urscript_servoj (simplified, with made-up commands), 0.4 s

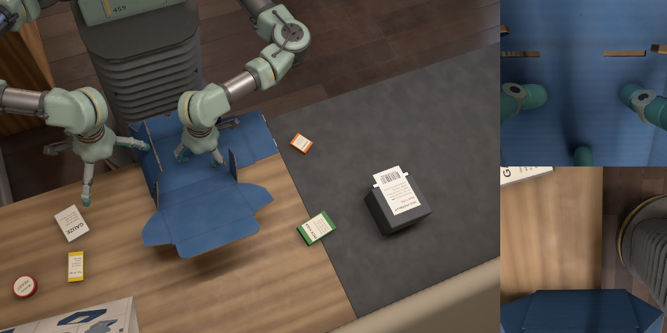R joints 111 39 -103 104 -111 110 58, 481 -204 961, 0 -6 -100, -86 52 -3, 142, tips 0 -109 127, 94 54 130, -93 54 131. L joints 88 18 -88 93 -128 111 69, 496 35 857, 0 -1 -100, 87 49 -1, 68, tips 0 42 147, 37 -21 146, -36 -21 147. Torso joints 276. Base. Camera 1010 -113 2024, -34 20 -92, 37 93 6
right: servoj([1.9412, 0.6776, -1.7936, 1.8078, -1.9360, 1.9131, 1.0168])
right: rq_move(0)
right: set_thumb([0.000, -0.109, 0.127])
right: set_index([0.094, 0.054, 0.130])
right: set_middle([-0.093, 0.054, 0.131])
left: servoj([1.5316, 0.3080, -1.5323, 1.6294, -2.2353, 1.9427, 1.2025])
left: rq_move(133)
left: set_thumb([0.000, 0.042, 0.147])
left: set_index([0.037, -0.021, 0.146])
left: set_middle([-0.036, -0.021, 0.147])
set_torso([0.276])
set_base([0.000, 0.000, 0.0000])

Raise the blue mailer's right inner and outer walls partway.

right: servoj([2.0428, 0.5893, -1.8017, 1.7278, -1.9027, 2.0146, 0.9475])
right: set_thumb([0.000, -0.109, 0.126])
right: set_index([0.096, 0.055, 0.128])
right: set_middle([-0.098, 0.056, 0.126])
left: servoj([1.5099, 0.3043, -1.5466, 1.6262, -2.2528, 1.9275, 1.2129])
left: rq_move(125)
left: set_thumb([0.000, 0.043, 0.147])
left: set_index([0.035, -0.022, 0.148])
left: set_middle([-0.043, -0.023, 0.148])
set_base([0.000, 0.000, 0.0001])
